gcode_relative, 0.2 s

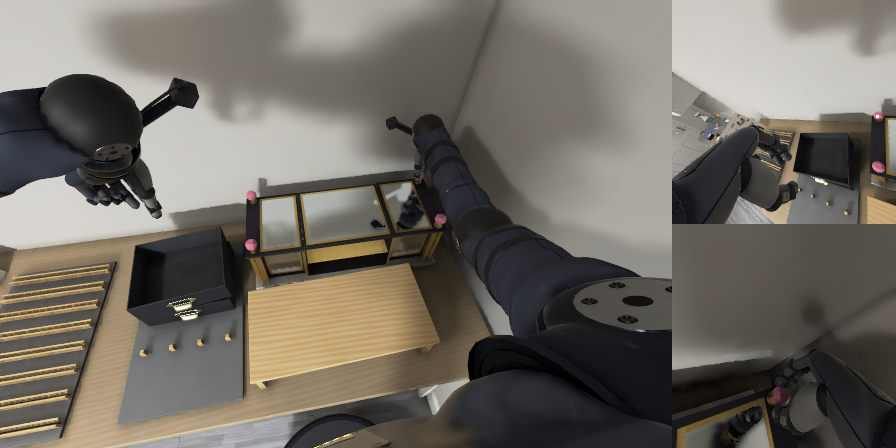R 627 -551 203, -5 9 -99, 48 -87 -10, 26, tips 11 25 125, 24 65 125, 6 66 125, -9 41 56, -22 41 51. L 531 101 475, 0 0 -100, -87 -50 0, 29, tips 15 -25 124, 24 -68 125, 7 -69 125, -10 -40 66, -21 -39 60. Base. Head -25 52. Camera 119 -32 828, 56 -26 -79, -43 -90 0

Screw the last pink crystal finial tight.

T1 G91 G1 X-0.4 Y0.6 Z-0.6 A0.2 B0.0 C21.5 S37.5
T1 M100 (thumb) 2.4 -4.0 0.1
T1 M100 (index) 0.0 5.7 0.0
T1 M100 (middle) 0.0 4.9 0.1
T1 M100 (ring) 0.0 -0.5 3.6
T1 M100 (little) 0.2 -0.7 2.4
T2 G91 G1 X0.0 Y0.0 Z0.0 A0.0 B0.0 C0.0 S29.0
